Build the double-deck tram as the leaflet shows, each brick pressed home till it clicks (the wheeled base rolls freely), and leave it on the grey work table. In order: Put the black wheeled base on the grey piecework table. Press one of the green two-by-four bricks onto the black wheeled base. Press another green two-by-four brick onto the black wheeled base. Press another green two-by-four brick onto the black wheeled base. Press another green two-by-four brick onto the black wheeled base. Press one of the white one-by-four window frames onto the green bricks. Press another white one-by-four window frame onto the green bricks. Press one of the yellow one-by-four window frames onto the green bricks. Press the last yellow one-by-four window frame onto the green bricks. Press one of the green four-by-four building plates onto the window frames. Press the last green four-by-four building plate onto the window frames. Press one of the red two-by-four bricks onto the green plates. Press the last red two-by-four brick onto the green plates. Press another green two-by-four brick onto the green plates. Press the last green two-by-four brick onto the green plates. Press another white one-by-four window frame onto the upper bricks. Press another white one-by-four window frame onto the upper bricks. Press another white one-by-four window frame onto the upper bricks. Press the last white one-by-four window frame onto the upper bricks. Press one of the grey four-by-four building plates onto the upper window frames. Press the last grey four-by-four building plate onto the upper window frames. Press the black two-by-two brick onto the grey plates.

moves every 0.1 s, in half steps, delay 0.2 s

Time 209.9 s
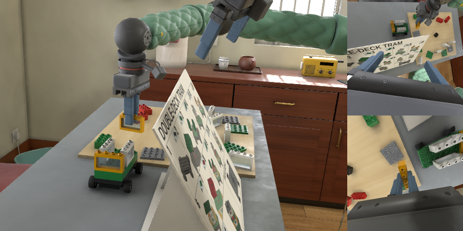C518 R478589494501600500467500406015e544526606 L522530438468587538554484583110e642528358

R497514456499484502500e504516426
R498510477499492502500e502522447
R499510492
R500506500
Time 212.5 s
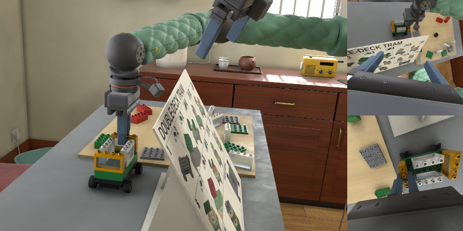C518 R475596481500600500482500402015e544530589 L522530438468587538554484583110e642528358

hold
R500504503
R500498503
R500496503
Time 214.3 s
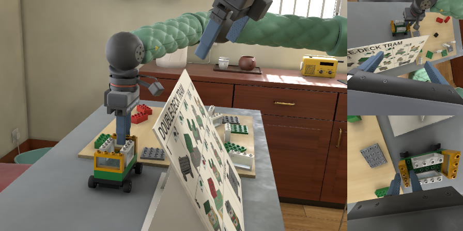C518 R475593481500600500482500402026e544530589 L522530438468587538554484583110e642528358

R533466576500510500529
R546488608500518500500
R557504622498524499500
R567510623498526499500e511502625
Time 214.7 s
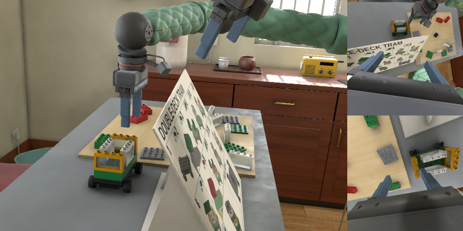C518 R480585492499600500477500403077e544524599 L522530438468587538554484583110e642528358

R580514607498524499500
R594514593501524498500
R611518573501526498500
R621518548501526498500
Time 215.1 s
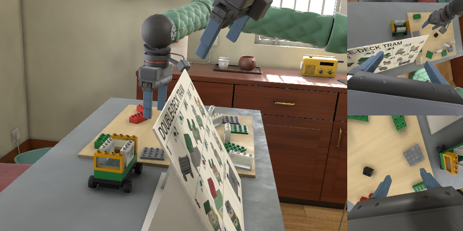C518 R495587515499600499460499408077e547522628 L522530438468587538554484583110e642528358

R633516521501526498500e511502537
R635514497500526497500e504500514
R636514482500526497500e498500493
R627518478501522498500
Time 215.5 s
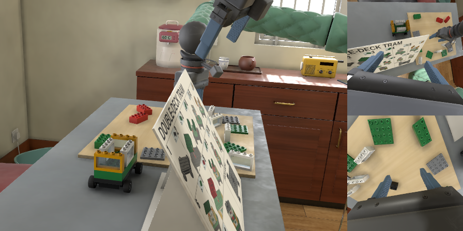C518 R520591522499600500444499417077e551522644 L522530438468587538554484583110e642528358

R605524480501514498500
R578530487498508499500
R541526495498504499500
R516516500
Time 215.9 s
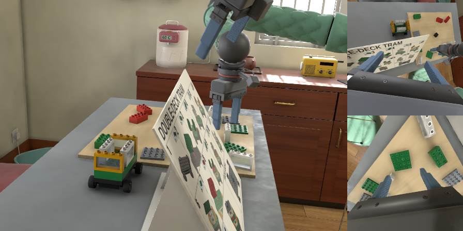C518 R544595518499600500433500426077e551522643 L522530438468587538554484583110e642528358

R502506501
hold
R502498501
hold
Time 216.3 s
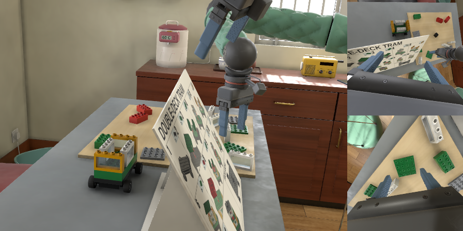C518 R547599517500600500432500426077e550524642 L522530438468587538554484583110e641528358

hold
hold
R503510500
R505526497
R506546499
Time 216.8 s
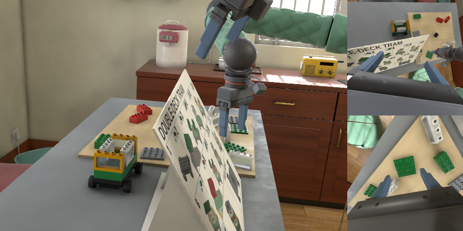C518 R547599517500600500432500426077e550524642 L522530438468587538554484583110e642528358

R504556501
R502546501
R502524501
hold
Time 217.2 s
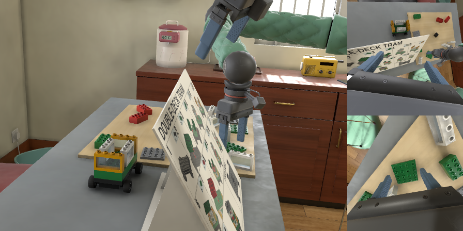C518 R547609517500600500432500426077e549529641 L522530438468587538554484583110e642528358

hold
R503496503500500500473
Re498498490
R500498503
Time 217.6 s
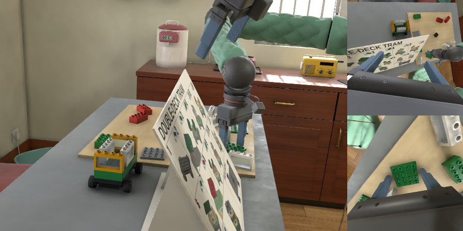C518 R547611517500600500432500426077e549531641 L522530438468587538554484583110e642528358

hold
hold
hold
R502482501
R499464502
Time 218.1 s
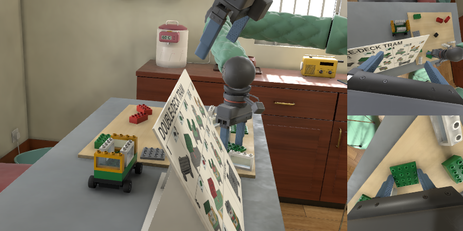C518 R547611517500600500432500426063e549530640 L522530438468587538554484583110e642528358

R483444502500504500500
R464432499500510500500
R439426496500518500500
R419430495500524500500
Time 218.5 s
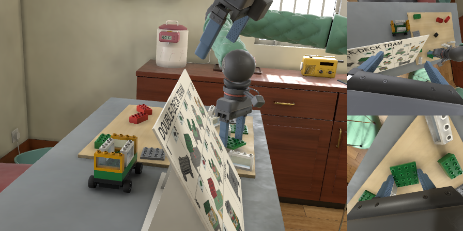C518 R546605517500600500432500427063e549527641 L522530438468587538554484583110e642528358

R398442492500530500500e495480475
R381452488499536502500e492482462
R373462478499538502500
R375472467500538503500
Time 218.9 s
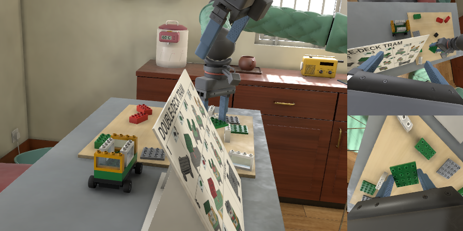C518 R529591515501600500421501439063e550521639 L522530438468587538554484583110e642528358

R377472451500540503500
R386474437500540503500
R400474417499540502500
R417474403499538502500
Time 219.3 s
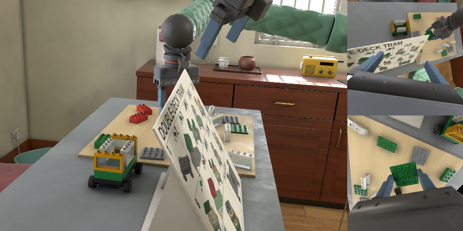C518 R503585509501600500407501463063e547519627 L522530438468587538554484583110e642528358

R430474390500538503500e496500338
R442476382500540503500
R454482379500536503500
R465494386500530503500
